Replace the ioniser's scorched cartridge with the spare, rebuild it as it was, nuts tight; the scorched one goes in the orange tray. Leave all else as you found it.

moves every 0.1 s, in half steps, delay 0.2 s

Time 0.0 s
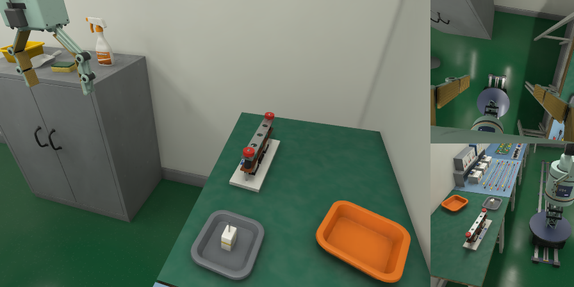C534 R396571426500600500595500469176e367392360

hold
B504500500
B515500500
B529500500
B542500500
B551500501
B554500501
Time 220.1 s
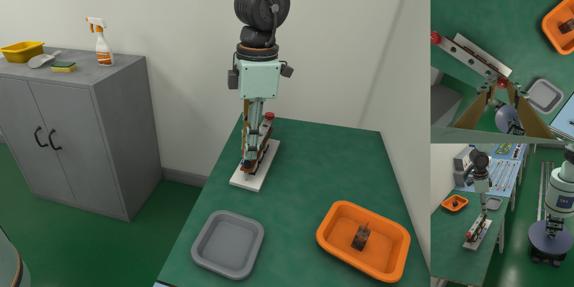C534 R524601398500600500489500401030e457421374

R500498500500582500500
R500500500500584500500
R500500500500584500500
R500500500500584500500
R500500500500584500500
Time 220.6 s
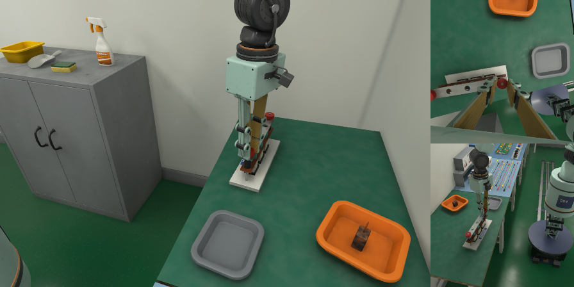C534 R524601398500600500422500437030e457421374

R500500500500584500500
R500500500500584500500
R500500500500572500500
R500500500501540498500
hold
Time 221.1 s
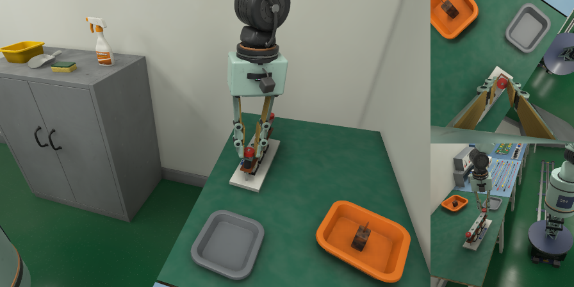C534 R523601398500600500400500508031e457422374

hold
R500498500500536500500
R500498500500570500500
R500498500500564500500
R500496500500530500500
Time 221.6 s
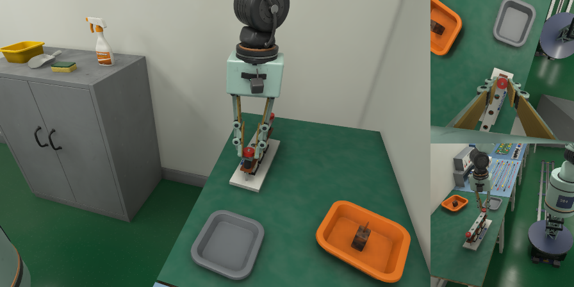C534 R523601398500600500407500536030e457421374

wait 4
R500494500
R500492500
hold
hold
R500492500500536500500
R500492500500572500500
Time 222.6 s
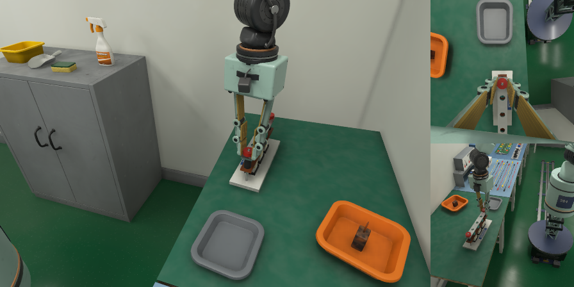C534 R523601398500600500416500554029e457421374

R500492500500568500500
R500492500500536500500
hold
hold
R502492501501502498516
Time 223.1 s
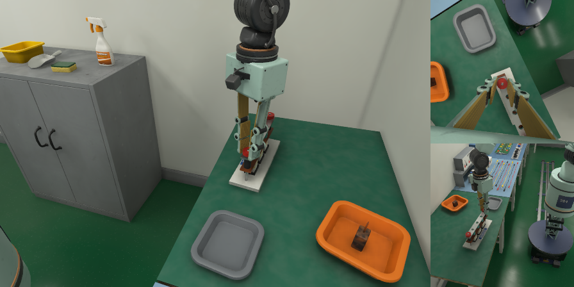C534 R523601398500600500442500582030e458422375

hold
hold
hold
hold
hold
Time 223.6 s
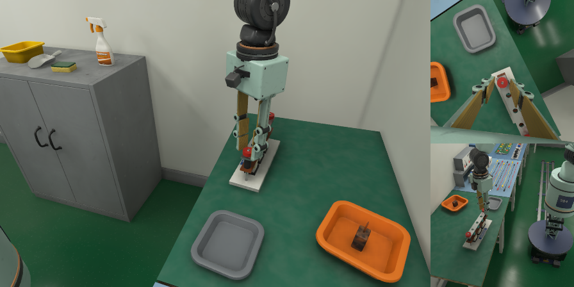C534 R524600399500600500443500582046e457421374

hold
hold
R498504499
hold
hold
R500500500
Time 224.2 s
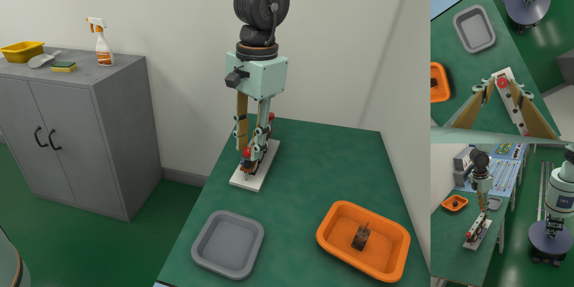C534 R523601398500600500443500582046e457421374

hold
hold
R498490499
R498476499
R494452498
R491430496
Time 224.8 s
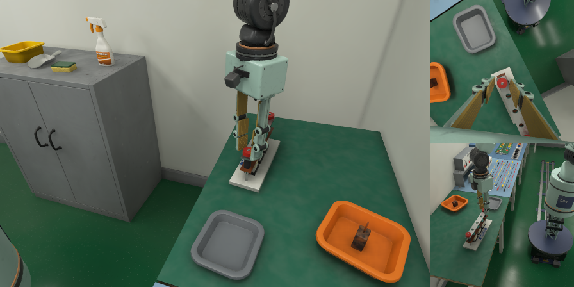C534 R523598398501600500443500582046e456420374

R477414492
R462410486
R449422483
R441438479
R449462483
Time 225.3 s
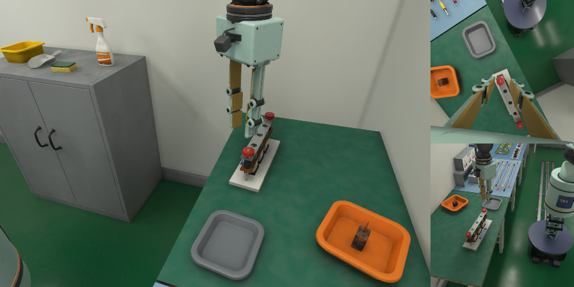C534 R515577396502600501443500582046e439406368

R462478486
R480490491
hold
hold
hold
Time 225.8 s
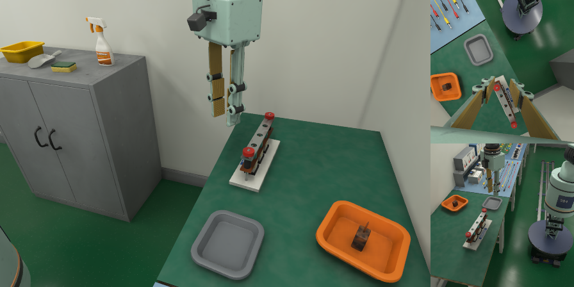C534 R507570392501600500443500582046e430400364

hold
hold
hold
hold
hold
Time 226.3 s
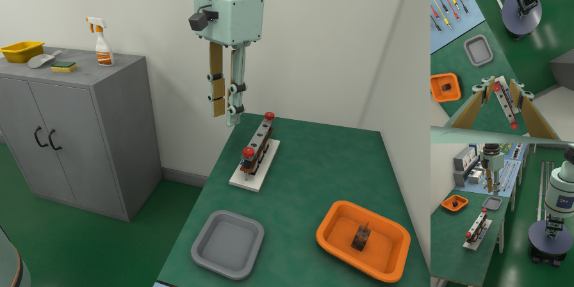C534 R507571392500600500443500582046e431400365

hold
hold
hold
hold
hold
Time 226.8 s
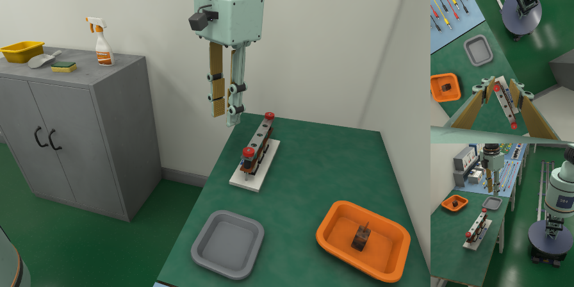C534 R507571392500600500443500582046e431400365

done
